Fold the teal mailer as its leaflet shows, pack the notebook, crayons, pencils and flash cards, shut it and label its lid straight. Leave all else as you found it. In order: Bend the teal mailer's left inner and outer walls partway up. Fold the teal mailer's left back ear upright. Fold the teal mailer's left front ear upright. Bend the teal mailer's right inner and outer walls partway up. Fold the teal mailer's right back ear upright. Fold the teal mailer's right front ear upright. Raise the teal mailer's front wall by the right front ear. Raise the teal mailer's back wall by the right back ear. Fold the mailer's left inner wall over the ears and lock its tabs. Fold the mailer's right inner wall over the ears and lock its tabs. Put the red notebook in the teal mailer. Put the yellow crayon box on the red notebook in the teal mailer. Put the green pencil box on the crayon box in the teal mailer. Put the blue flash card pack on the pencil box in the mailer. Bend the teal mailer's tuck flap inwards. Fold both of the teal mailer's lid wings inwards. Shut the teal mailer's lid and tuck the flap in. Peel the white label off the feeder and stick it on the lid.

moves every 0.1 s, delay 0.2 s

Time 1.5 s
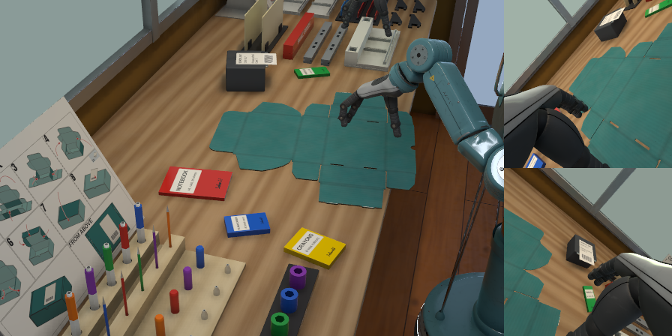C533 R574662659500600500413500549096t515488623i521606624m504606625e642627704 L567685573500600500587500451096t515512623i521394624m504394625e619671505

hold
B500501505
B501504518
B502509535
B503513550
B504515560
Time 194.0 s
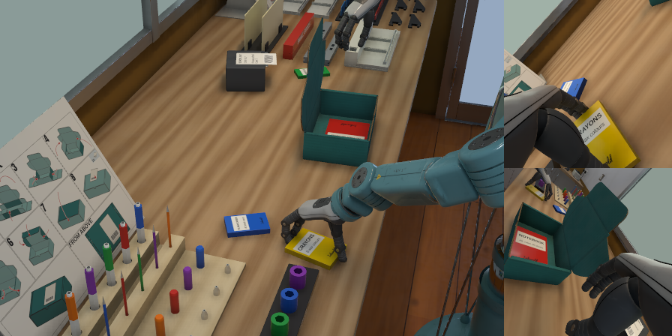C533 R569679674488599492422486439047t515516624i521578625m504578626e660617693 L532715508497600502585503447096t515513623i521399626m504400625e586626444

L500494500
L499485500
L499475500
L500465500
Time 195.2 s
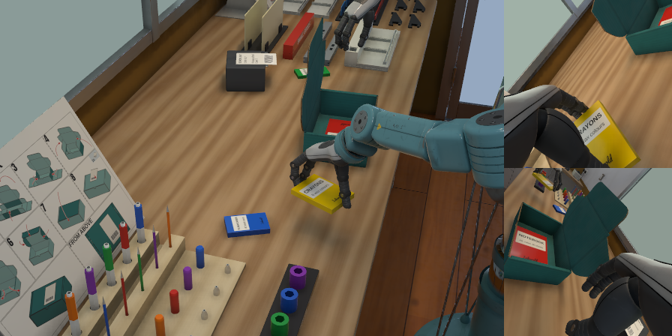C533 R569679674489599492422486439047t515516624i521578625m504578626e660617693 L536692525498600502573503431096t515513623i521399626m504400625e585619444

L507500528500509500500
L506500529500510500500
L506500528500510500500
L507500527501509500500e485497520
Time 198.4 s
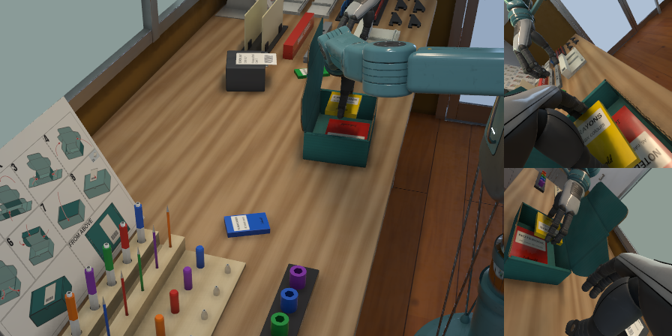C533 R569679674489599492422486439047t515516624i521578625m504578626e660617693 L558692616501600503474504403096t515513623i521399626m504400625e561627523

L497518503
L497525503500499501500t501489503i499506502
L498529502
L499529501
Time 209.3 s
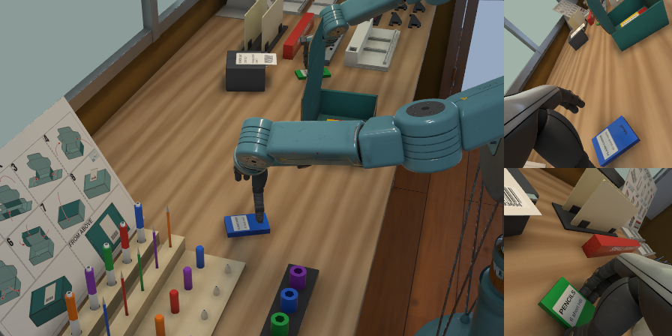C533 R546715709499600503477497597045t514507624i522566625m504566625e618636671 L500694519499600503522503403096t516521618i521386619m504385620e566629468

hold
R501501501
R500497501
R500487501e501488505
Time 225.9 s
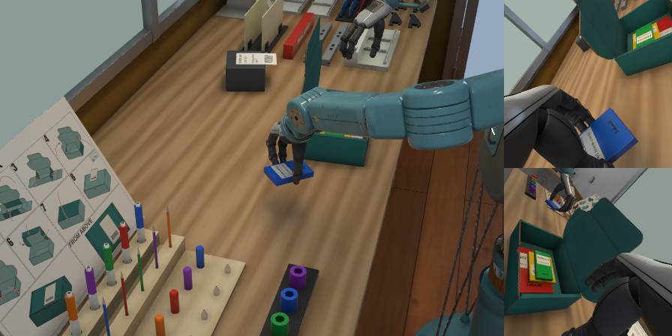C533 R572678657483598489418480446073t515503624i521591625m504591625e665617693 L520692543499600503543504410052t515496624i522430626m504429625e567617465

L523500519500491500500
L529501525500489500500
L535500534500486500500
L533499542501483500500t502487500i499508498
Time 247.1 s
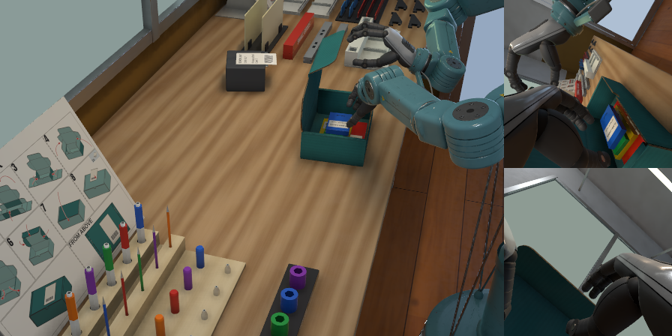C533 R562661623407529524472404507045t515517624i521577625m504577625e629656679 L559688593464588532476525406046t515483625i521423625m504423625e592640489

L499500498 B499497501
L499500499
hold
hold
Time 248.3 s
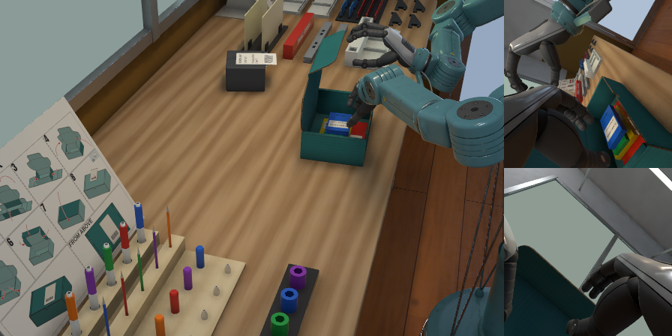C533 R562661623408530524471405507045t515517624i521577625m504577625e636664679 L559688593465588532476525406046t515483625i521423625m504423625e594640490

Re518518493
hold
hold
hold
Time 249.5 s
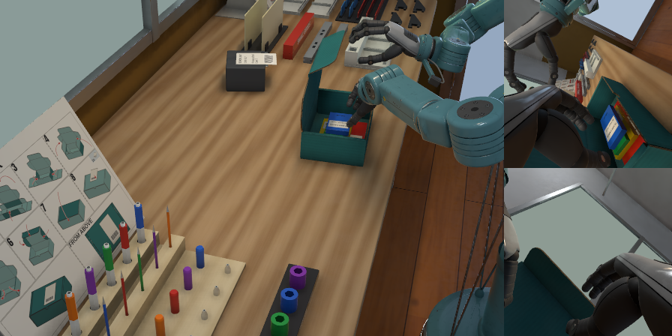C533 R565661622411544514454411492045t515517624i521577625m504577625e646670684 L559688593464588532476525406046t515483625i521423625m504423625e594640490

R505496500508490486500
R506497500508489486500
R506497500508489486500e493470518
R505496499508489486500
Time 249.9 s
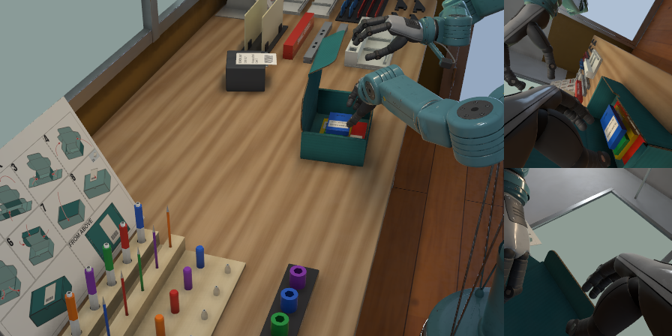C533 R568660622421560508440424473045t515517624i521577625m504577625e645662692 L559688593464588532476525406046t515483625i521423625m504423625e594640490

R505496499508489486500
R505497499507489486500 L499500499
R505498499507490486500 L497498496500502501500
R504497500508489487500 L493496492499505503500
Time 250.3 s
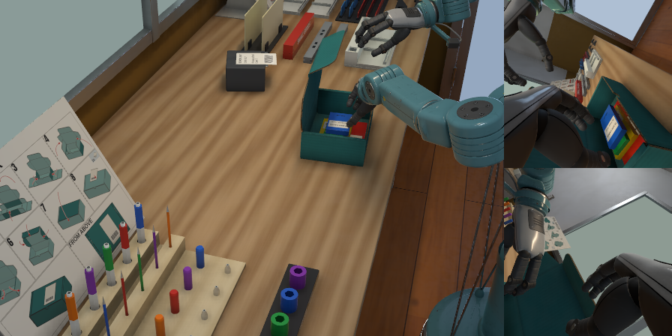C533 R570659621433574504432442455045t515517624i521577625m504577625e642649699 L559688593464588532476525406046t515483625i521423625m504423625e594640490

R503498503509487490500 L486493486499510505500
R501498507508486494500 L481491481499514507500
R500499510507485498500 L478489478499516508500
R499500513507484500500 L477488477499517509500
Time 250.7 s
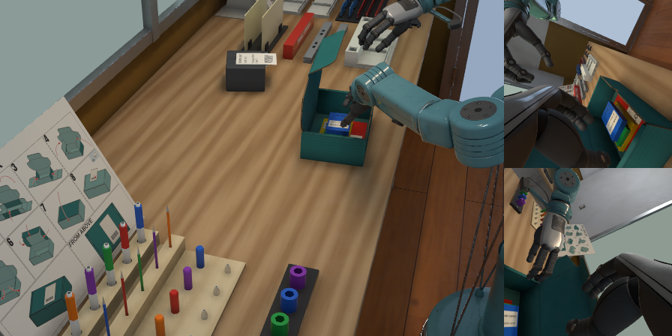C533 R572658622445584503434460436045t515517624i521577625m504577625e641637703 L555686589463586535465522409046t515483625i521423625m504423625e594639489

R498500515508483502500 L477488478499517509500
R498500515508482502500 L479487481499517509500
R498500514507482502500 L481487487499517510500
R498499514507483502500 L484487493498517510500
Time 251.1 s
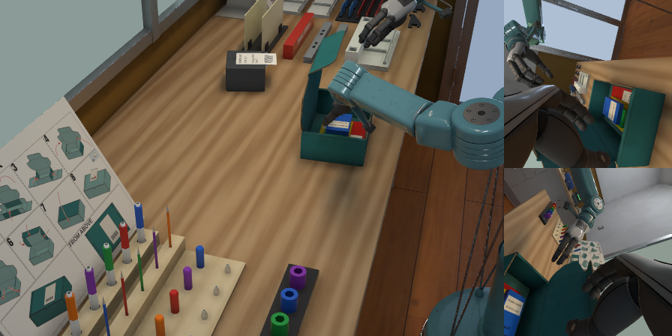C533 R572658627444583500452467418045t515517624i521577625m504577625e646629709 L545680580462582543442515420046t515483625i521423625m504423625e595640489

R498499515508483503500 L486487497498517509500
R497499516508482503500 L486487498499516509500
R497500515508482502500 L487488499499515509500e489489517
R497500515508483502500 L489489499499514508500
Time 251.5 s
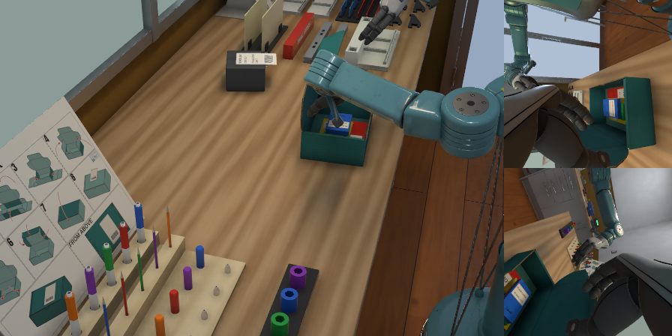C533 R571657634442581494476476406045t515517624i521577625m504577625e651620712 L539674577464578552422505438046t515483625i521423625m504423625e591638495

R495502516507482503500 L492492499499510506500
R493507519506482504500 L495495500499505504500
R490510521506482504500 L497498500499502502500
R487513524506482505500
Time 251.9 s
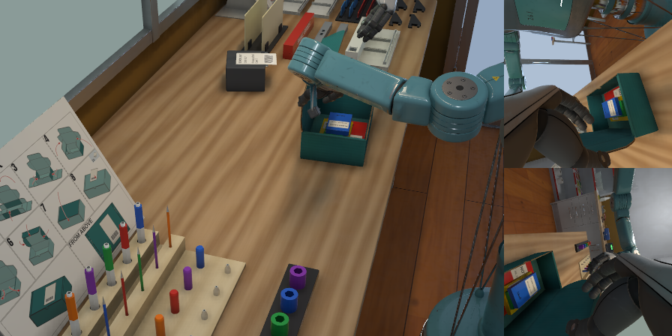C533 R569658640441580487502486401045t515517624i521577625m504577625e652620712 L535670577465574557412495453046t515483625i521423625m504423625e587635501

R485515525506482505500
R485515525505482505500e486508491 L500500500
R485515525505482505500e484505489
R485514525506483506500
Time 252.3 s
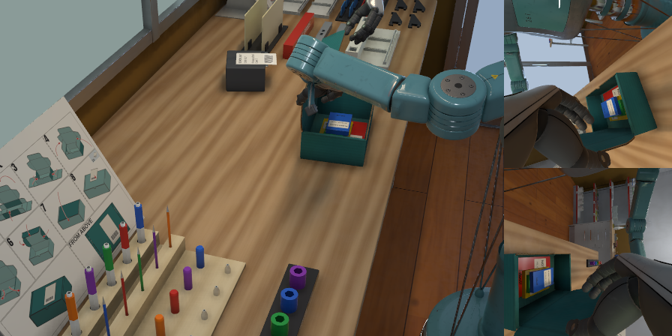C533 R563663650440577478529495404045t515517624i521577625m504577625e648626710 L534670577465574557412494454046t515483625i521423625m504423625e586634502

R487513522505485505500
R490511518504488504500
R493506511503493502500
R497502505502497501500
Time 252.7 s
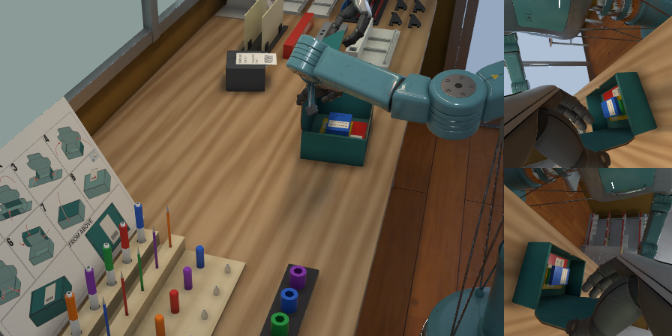C533 R558669660442575468551503414045t515517624i521577625m504577625e641629705 L534670577465574557412494454046t515483625i521423625m504423625e586634502

hold
hold
hold
R497503499t500505500i500496500m500495500 L499503502t500495500i500505500m500505500
R495506498 L498506504
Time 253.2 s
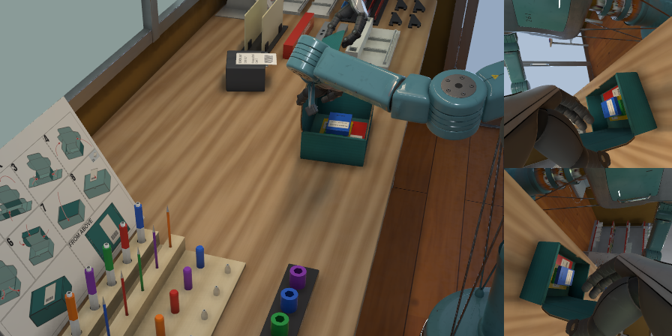C533 R556670662442574467555506417045t515517624i521577625m504577625e638629703 L534670577465574557412494454046t515483625i521423625m504423625e586634502

R492511495t500505500i500495500 L496510507t500495500i500505500m500505500
R489514494500499501500i500498500m500499500 L494514510t500495499m500501500
R487516492t500510498i500494499m500497499 L493516512500500501500t499499500m500501500
R487516493t500502500i500499500m500499500 L493516512500499501500
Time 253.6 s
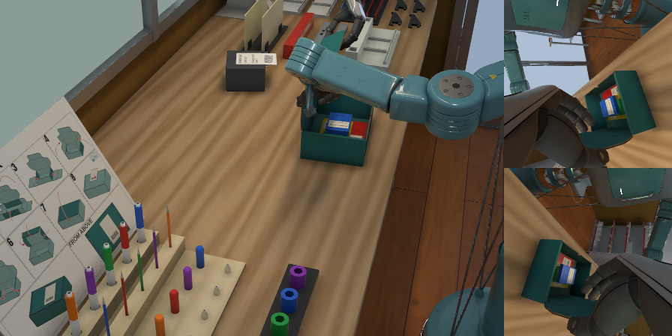C533 R554672661442574467555506417036t515521624i521573625m504572625e636630701 L533672578465574557412494454037t516479625i521428625m504428625e586635504

R492510495t500499500 L496510508
R497503498t500495501i500502501
Rt500497500
hold
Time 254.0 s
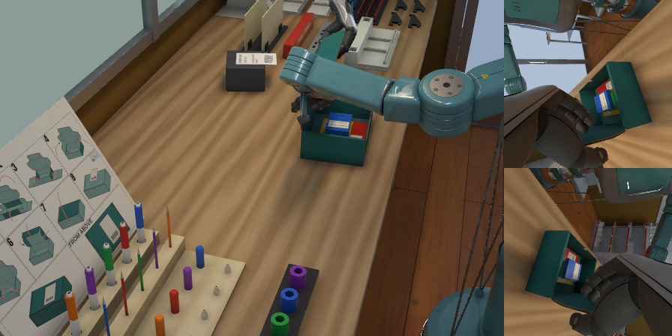C533 R549678658442574466556506417030t515525624i521570625m504571625e631633695 L531678583464574557412494453035t515478625i521429625m504428625e584637510

hold
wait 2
R500499501
hold
hold
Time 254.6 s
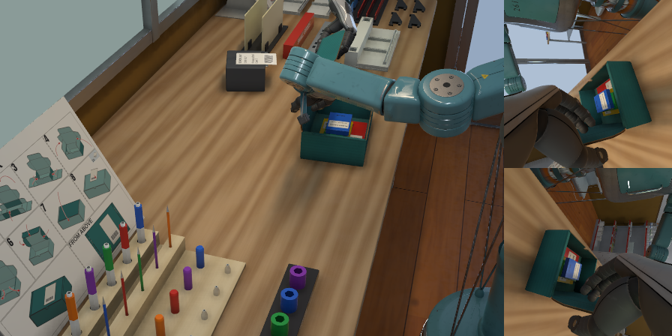C533 R549678658442574466556506417034t515522624i521571626m504571625e631633695 L531678583464574557412493453035t515478625i521429625m504429625e585637510

hold
Rt500504500i500494500m500495500 Lt500494500i500505500m500505500
hold
Rt500504500i500494500m500495500 Lt500494500i500505500m500505500
Rt500503500i500494500m500495500 Lt500494500i500505500m500505500
Rt500503500i500494500m500495500 Lt500495500i500505500m500505500
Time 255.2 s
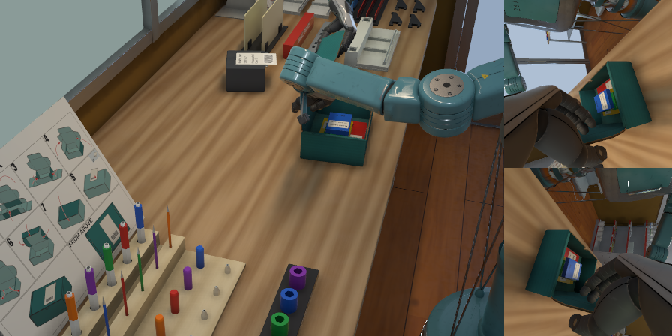C533 R549678658442574466556506417027t515525624i521567626m504567625e631633695 L531678583464574557412493453027t515474625i521432625m504432625e585637510

Rt500503500i500494499m500495500 Lt500494500i500505500m500505500
Rt500503500i500493499m500495500 Lt500497500i500505500m500505500
Rt500504500i500494500m500495500 Lt500500499i500505500m500500499
Rt500499500m500499500 Li500505500m500500499
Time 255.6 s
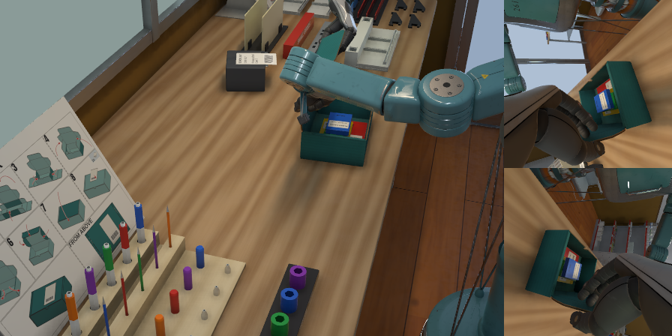C533 R549678658442574466556506417018t516528624i521560626m504562625e631633695 L531678583464574557412493453016t515469625i521438625m504437626e585637510

Ri500495500 Li500505500
Rt500504499i500498499m500497499 Li500506500
Rt501513497i499494497m500494498 Li500506500
Rt502520494i499491495m500492497 Lt501493498i500504498m500502499
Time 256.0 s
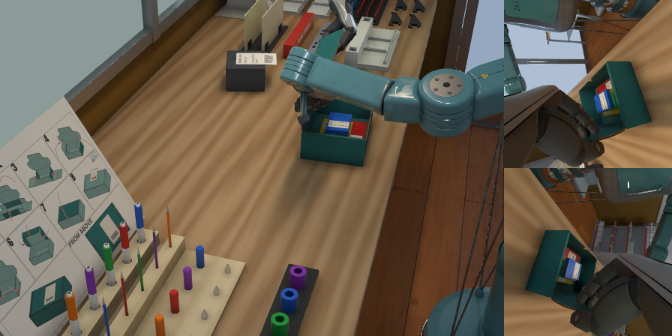C533 R549678658442574466556506417014t515528624i521554626m504560626e631633695 L531678583464574557412493453013t515469624i521444626m504438625e584637510

Rt502520493i499490495m500491496 Lt502485496i499508496m500505499
Rm500490496 Lt502482495i499508495m500506498
Rt501515495 Lt501486496i499508496
L500500500t501487496i499510496m500506498
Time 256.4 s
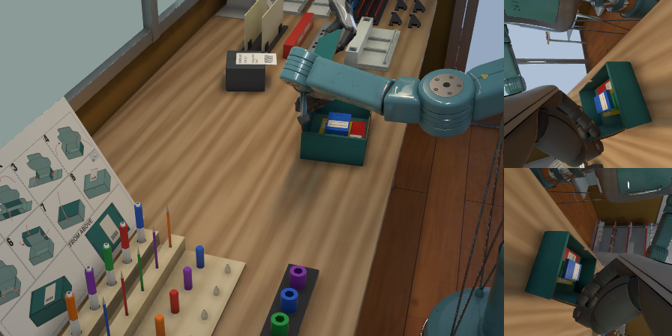C533 R549678658442574466556506417004t516535623i520549623m504559626e631633695 L531678583464574557412493453007t515465623i521449625m504439625e585637510

Rt502516495i500491497m501491496
Lt502487495i500512495
Lt502485494i500513494m501506497
Rt501517494i499490495m501491496 Li499512494
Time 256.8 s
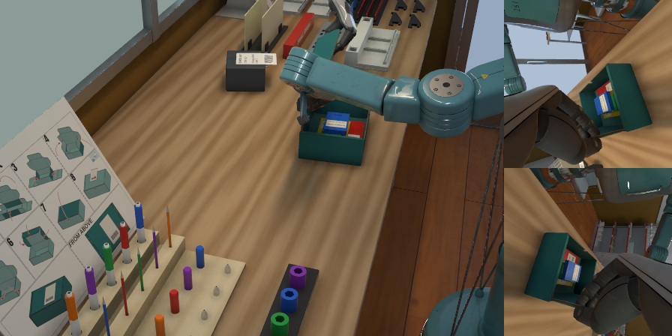C533 R549678658442574466556506417003t515536623i520549623m504558626e631633695 L531678583464574557412494453003t515463623i520449625m504440625e584637510

R500500500500501500500 L500500500500499500500t502484494m500507497
R501500499500504499500 L501500500500496499500
R504500498499508498500 L504499500500493498500
R507500496499512497500e516499516 L508499501500488497500
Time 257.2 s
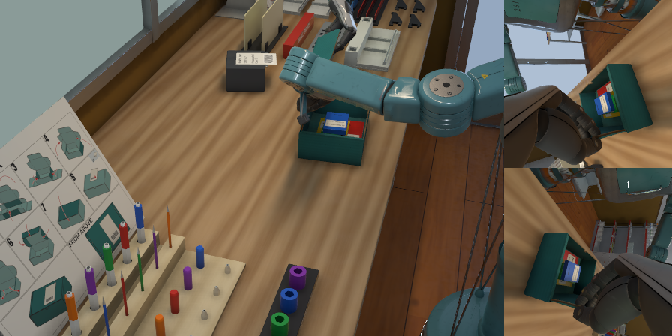C533 R549678658442574466556506417002t515536623i520548624m505556625e631633695 L531678583464574557412494453002t515463623i520450624m505442624e585637510

R508500493498516497500e520496519 L511499502500484497500
R509500491498518497500e521497518 L512500503500482497500
R509500489499519497500t502518494i500491496m500493497e519496516 L513499505500481497500
R508500487499519498500 L514500508500481497500e507494480
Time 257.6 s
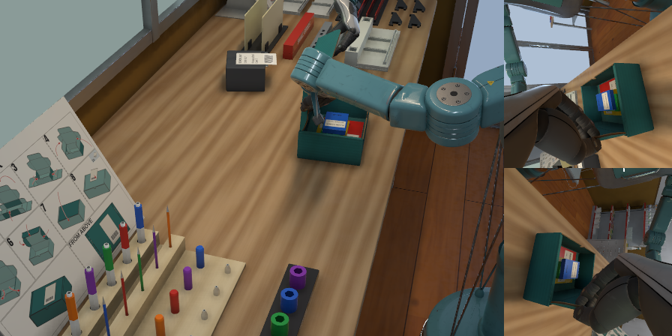C533 R552678657440576475542503409002t515535623i520548623m505556625e637633701 L533678583458576550421497439002t514463623i519450624m504442624e587639503

R507499485499519499500t502513496i499493498m499496499 L513500510500481498500
R506499484499519499500t501511496 L512499512501481499500
R504500483499519500500t501514495i498492496 L512499514501481500500t503483494i500511496m500502500
R502501483500519501500t502516495i500490495 L510500514501482501500
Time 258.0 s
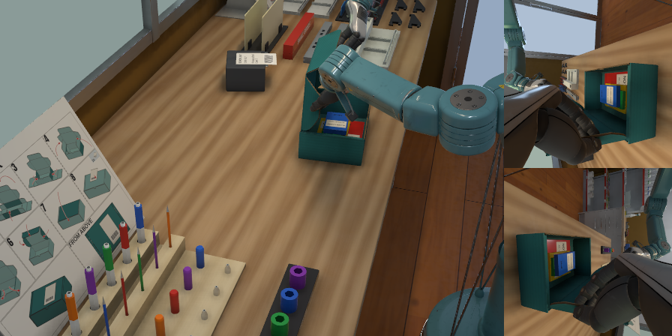C533 R555678652437577492515501401000t516536623i521548624m505554625e644630707 L538679585449578536441499419000t514463623i519450624m504445623e590637494

R502501484500518501500t502518493i500489494e495486498 L509500515501483501500t502483494i501513495
R501502483499517501500e494500496 L508501515501483501500i501515493
R499502483499517502500t501519493i498486494m501497499 L507501515501483502500t501485494i499513494m500501499
R497502485500516504500 L506502514501484503500
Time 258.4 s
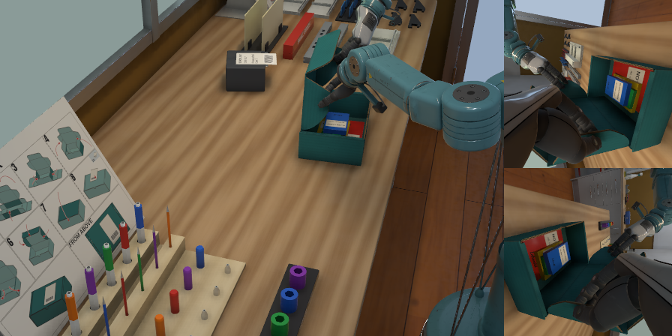C533 R556678646436577509487501401000t516536624i522549624m504552624e643623708 L542678590440577523464500407000t516462623i520449625m504446623e590634493

R497501489500514504500 L503501512502486504500
R498501494500508503500 L501500507501492502500
R498500499500503501500i501484492m499500500 L500500503500497501500t501485494i502515493
hold
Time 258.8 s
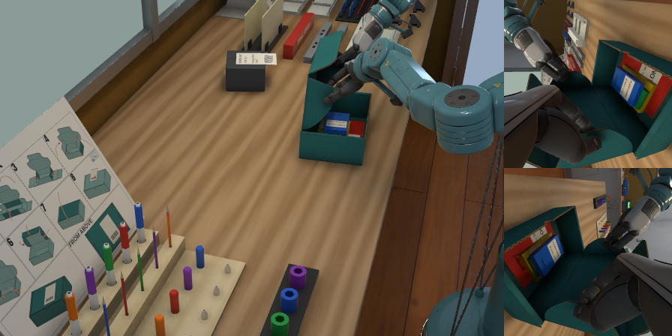C533 R556679640437574523466499406000t516537623i519549625m505551624e641630705 L545679596433574510486501401000t515462623i517449625m504447622e589639498

hold
R500503500501500503500t501517493i500485493m501496498 L501502500500499502500t500485494
R501505500502499506500 L503504500501498505500
R503508500502499510500 L506508499502497510500
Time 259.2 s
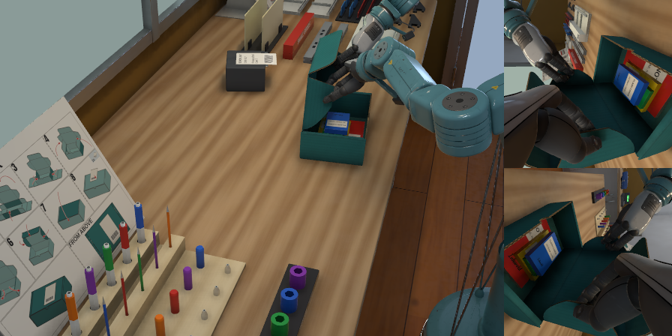C533 R556678640436573524463499407000t516537624i519549625m504551624e640631704 L545679596432573508489501401000t515462623i518449625m504447622e589640499

R505512501503499514500 L508511499503498514500
R509515500504499517500 L510514498503499517500
R512516499505498518500 L510515496503500518500t499485494i501514494
R512518501506497518500 L510517494502502518500
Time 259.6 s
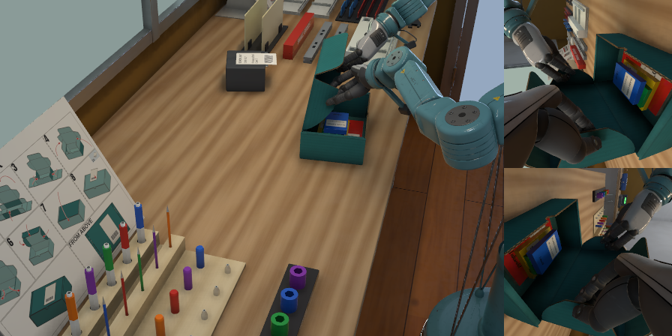C533 R557680640426563525465496406000t517536624i522548625m505549623e645639705 L547681596422563509491504400000t515462623i518449625m504447622e593647497

R511518503506496518500t500519493m500499499 L509517492501503519500
R511518505507495517500 L507518491500505518500i503516493
R510518506508494515500 L506518490499506518500
R508518506509493514500 L504517490498506517500
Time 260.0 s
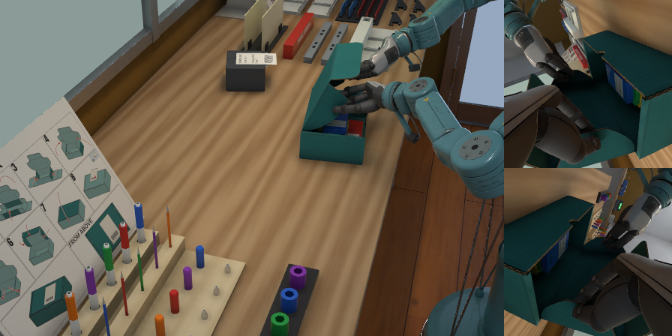C533 R561685639411539525470495405000t517536624i522548625m505549623e655654705 L551686594409539514487505401000t514461623i517449625m504447622e602660493

R507517507509494513500 L503516490497506515500
R504511505506496508500 L501512493498504509500
R501506503 L499506497499501504500
hold
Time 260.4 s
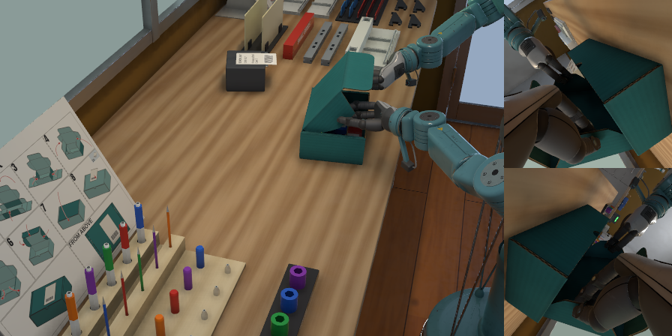C533 R565691641403517520480501402000t517536624i522548625m505550623e668664703 L554691591404517523477499403000t514461623i517449625m504447622e613667488

R499501501
Rt500517494i497487494m500499500
Rt500508498i498494498
Rt500499500i500501500m500500499
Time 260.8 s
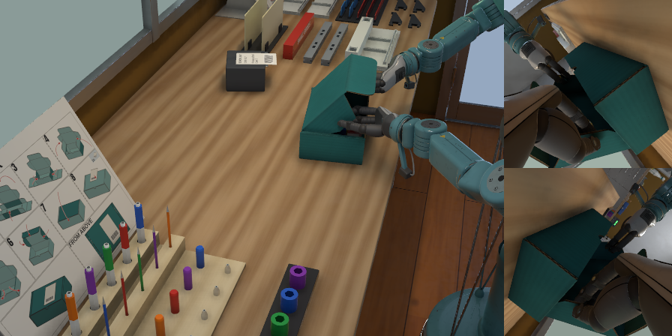C533 R565692642403514519481502402000t517536624i522548625m505550623e669666702 L554692590404514524476498403000t513461623i517449625m504447622e615668488

Rm500501500
Rt500499500i501502500m500502500 Lt500485495m500501500
Rt500498499i501502499m500503500
Rt500496500i501504500m500504500
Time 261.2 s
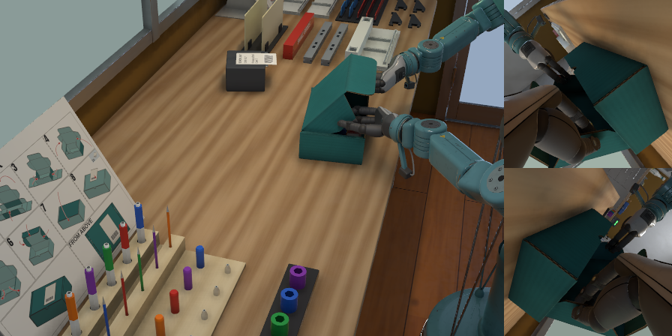C533 R565692642403514519481502402001t517534624i522550625m505551623e669666702 L554692590404514523476498403000t513461623i517449625m504447622e615668488

Rt499490500i500515500m500513501
Rt499486501i499520501m500517502
Rt499483501i499522501m500520502
R500500500t499482500i499520500m499519501
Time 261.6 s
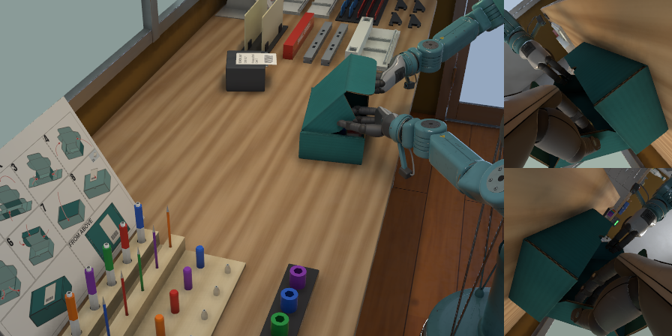C533 R565692642403514519481502402011t516530624i523555625m505556624e669666702 L554692590404514523476498403000t513461623i517449625m504447623e614668488

Rt500488500i499514500m499515500
Rt500495500
hold
Lm500502499
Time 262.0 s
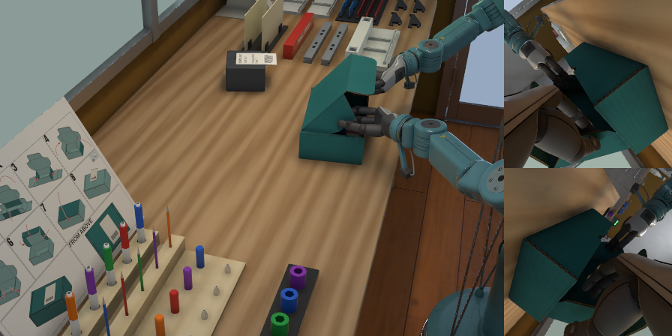C533 R565692642403514519481502402055t515510624i522581625m504580626e669666702 L554692590404514523476498403000t513461623i517449625m504447623e614668488

hold
hold
R503500499e500496502
R508499498
R517497497
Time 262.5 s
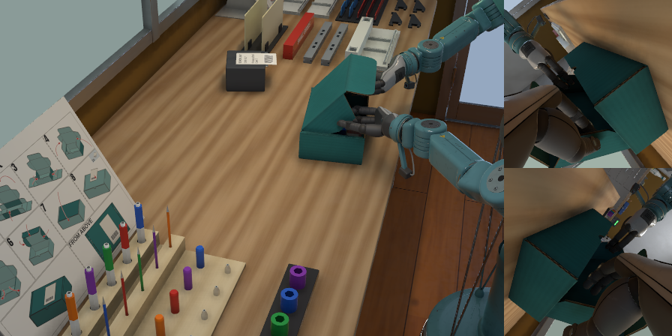C533 R565692642403514519481502402059t515509625i521584625m504584625e669666702 L554692590404514523476498403000t513462623i517449625m504447623e614668488

R525497495
R529495493499500499500
R528494490498500498500
R522490483496499495500
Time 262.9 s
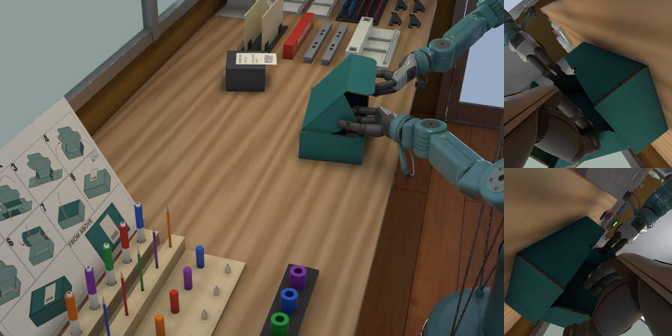C533 R574691640403514519481502402059t515509625i521584625m504584625e673664704 L554692590404514523476498403000t513462623i517449625m504447623e615668488

R514485476494498492500
R506481470491497488500
R502480466489496486500
R500479464489496485500
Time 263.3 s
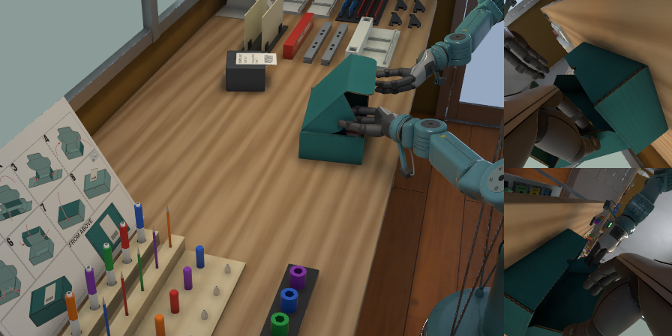C533 R582686632404524516483497402059t515509625i521584625m504584625e674661707 L554692590404514523476498403000t513462623i517449625m504447623e615668488

R500479463489496485500
R500479463489496485500
R500479464489496484500e461488487
R500479464488496484500e462486486
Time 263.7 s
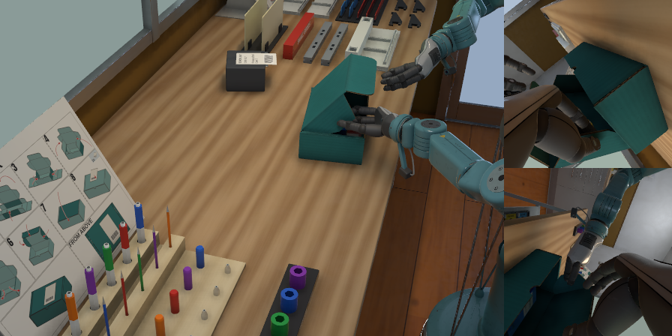C533 R583678616411546505486484402059t515509625i521584625m504584625e659658704 L554692590404514523476498403000t513462623i517449625m504447623e615668488

R500479464488496485500e465488483
R499480465489496485500e469490481
R498481468489497485500e473491480
R496485476491502486500
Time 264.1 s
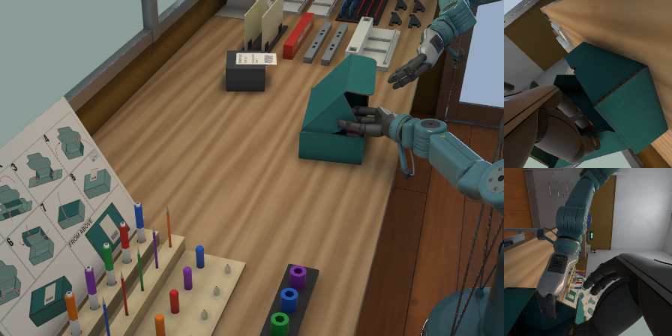C533 R584670600424565491487471405059t515509625i521584625m504584625e643653698 L554692590404514523476498403000t513462623i517449625m504447623e615668488

R494490485493507488500
R492495494495511489500
R490498500496514489500
R489500503497515489500
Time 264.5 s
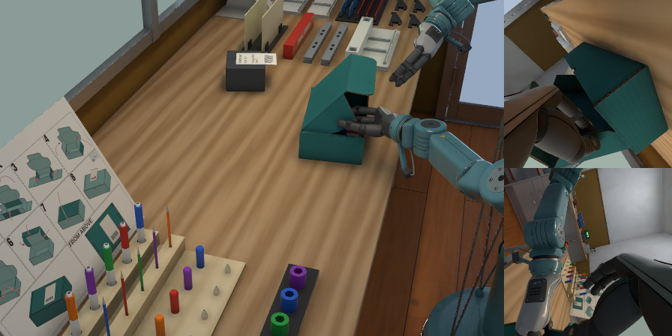C533 R582664591438577486475463410059t515509625i521584625m504584625e633651689 L554692590404514523476498403000t513462623i517449625m504447623e615668488

R489500504498516490500
R489500504498516490500
R489500504498516490500
R488500504498516490500
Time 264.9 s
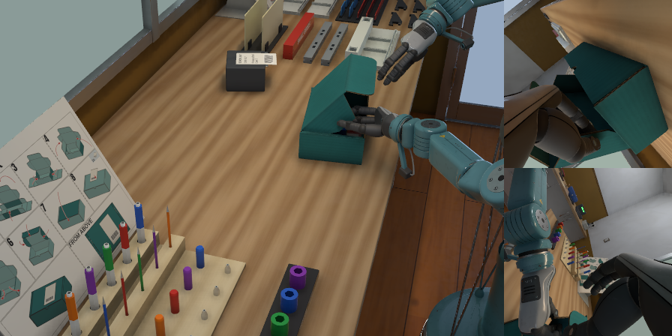C533 R578664592449586495450466421059t515509625i521584625m504584625e629652683 L554692590404514523476498403000t513462623i517449625m504447623e615668488

R488500504498516490500
R489500504497516490500
R489500504497516490500
R489500504498515490500e490493486
